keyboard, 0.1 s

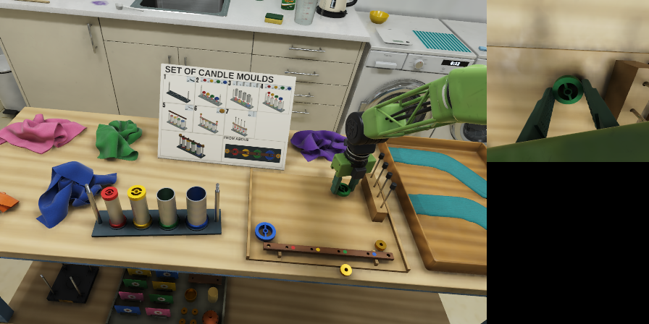R 363 741 690, 0 100 0, 97 0 25, 49. Base. Camera 760, 5 68 73, 100 -8 0

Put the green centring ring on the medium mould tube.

> a2 r12 s1 x11
